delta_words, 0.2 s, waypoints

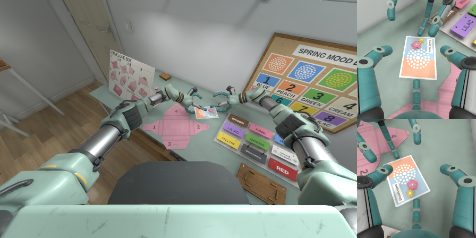R 242 560 557, -76 58 28, 57 41 71, 104, tips 0 -60 147, 52 30 147, -52 30 147. L 135 562 539, 81 58 12, 41 -41 -81, 104, tips 0 60 147, 52 -30 146, -51 -29 146. Base. Head 0 52. Camera 621, 0 79 61, 100 0 0

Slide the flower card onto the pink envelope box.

R left 5 down 1 near 1 open 1i500500500m499500500 L right 4 down 1 away 1 tipaway 0 open 2t500499501i500500500m499499501 E499500
